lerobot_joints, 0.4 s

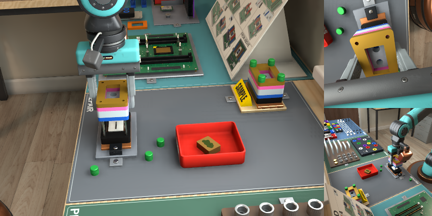R joints -31 -4 118 0 67 -84, 513 267 83, -1 0 -100, -91 -41 1, 58. Camera 851 -328 506, -31 78 -55, 94 35 -3
{"j1.pos": -30.6, "j2.pos": -4.1, "j3.pos": 117.6, "j4.pos": 0.0, "j5.pos": 66.7, "j6.pos": -83.8, "grip.pos": 53}

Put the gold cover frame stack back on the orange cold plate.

{"j1.pos": -30.5, "j2.pos": -3.0, "j3.pos": 119.9, "j4.pos": 0.0, "j5.pos": 63.3, "j6.pos": -83.9, "grip.pos": 43}
